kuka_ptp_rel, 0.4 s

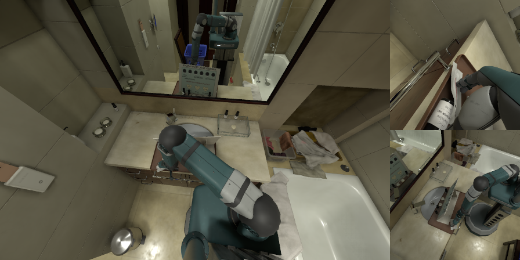R joints -60 70 103 -24 -31, 313 425 807, 25 -19 -95, 9 98 -17, 96, tips 13 -6 125, 21 110 123, 5 108 125. Torso joints 814. Base. Head 8 55. Camera 9 180 1755, 57 8 -82, 14 -99 0

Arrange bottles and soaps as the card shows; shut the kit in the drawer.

PTP_REL {A1 0.25, A2 0.21, A3 0.84, A4 -1.75, A5 -0.86}
GRIP(95.7)
SET_thumb({thumb_x 1.9, thumb_y -9.8, thumb_z -4.3})
SET_index({index_x 0.8, index_y 3.4, index_z -2.3})
SET_middle({middle_x -0.5, middle_y 2.5, middle_z -1.6})
